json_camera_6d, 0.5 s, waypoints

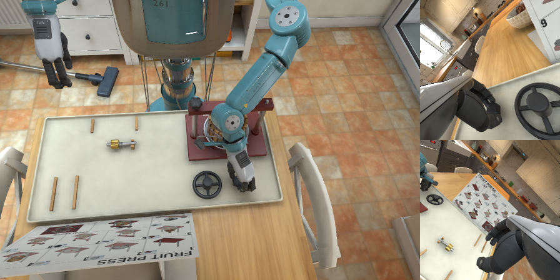R -342 -159 713, -6 48 88, 9 88 -47, 39, tips 15 20 124, 22 74 126, 4 73 125. L 81 122 888, -6 48 88, -59 -72 36, 26, tips 16 -26 124, 21 -67 125, 4 -68 125. Base. Camera 860, 6 -48 -88
{"right": {"position": [-0.342, -0.159, 0.713], "rotation": [0.994, -0.051, 0.101, 0.093, 0.877, -0.472], "gripper": 0.039, "thumb": [0.015, 0.020, 0.124], "index": [0.022, 0.074, 0.126], "middle": [0.004, 0.073, 0.125]}, "left": {"position": [0.081, 0.122, 0.888], "rotation": [-0.805, 0.495, -0.327, -0.590, -0.724, 0.357], "gripper": 0.026, "thumb": [0.016, -0.026, 0.124], "index": [0.021, -0.067, 0.125], "middle": [0.004, -0.068, 0.125]}, "base": [0.000, 0.000, 0.000]}

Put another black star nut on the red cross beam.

{"right": {"position": [-0.342, -0.159, 0.713], "rotation": [0.994, -0.050, 0.100, 0.091, 0.877, -0.472], "gripper": 0.039, "thumb": [0.015, 0.019, 0.124], "index": [0.021, 0.074, 0.126], "middle": [0.004, 0.073, 0.125]}, "left": {"position": [0.092, 0.068, 0.818], "rotation": [-0.729, 0.578, -0.368, -0.682, -0.659, 0.316], "gripper": 0.012, "thumb": [0.016, -0.043, 0.120], "index": [0.020, -0.058, 0.123], "middle": [0.004, -0.060, 0.123]}, "base": [0.000, 0.000, 0.000]}
